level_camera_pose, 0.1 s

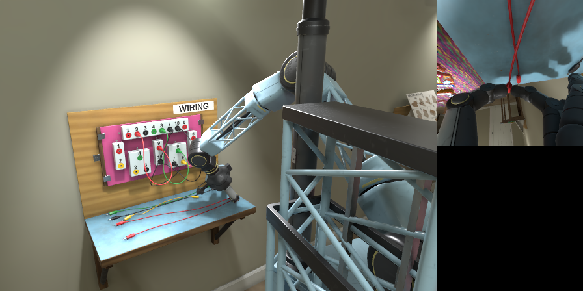R 49 559 1118, 44 82 37, -44 -16 88, 4, tips 0 -16 159, 30 117 164, 0 11 161, -30 116 164. Base. Camera 1342, 0 29 96, 100 1 0
R512640530544582537456484588004t500500500i500500500m500500500r500500500 B500500500

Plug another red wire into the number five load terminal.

R514639525544582537456484588000t500517488i500492506m500474481r500492505
